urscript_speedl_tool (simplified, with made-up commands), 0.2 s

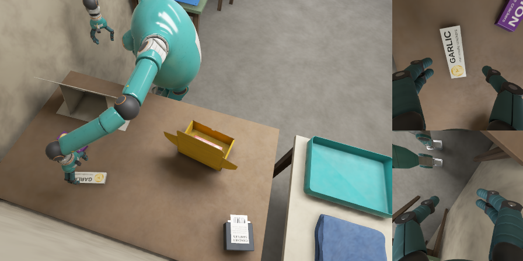R -508 987 1144, 1 100 -1, -96 1 -28, 71, tips 0 -44 145, 12 43 146, -12 44 147. L -478 1031 333, -3 100 2, 21 -1 98, 95, tips 0 57 146, 12 -55 147, -12 -55 147. Base. Camera 1146, 5 88 47, 100 -5 0

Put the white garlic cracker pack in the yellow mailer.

right: speedl(in_tool([0.000, 0.000, 0.000, 0.00, 0.00, 0.00]), a=5)
right: rq_move(111)
right: set_thumb([0.000, 0.000, 0.000])
right: set_index([0.000, 0.000, 0.000])
right: set_middle([0.000, 0.000, 0.000])
left: speedl(in_tool([-0.020, -0.025, 0.075, 0.08, -0.06, -0.68]), a=5)
left: rq_move(64)
left: set_thumb([0.000, 0.000, 0.000])
left: set_index([0.000, 0.000, 0.000])
left: set_middle([0.000, 0.000, 0.000])
set_base([0.000, 0.000, 0.00])
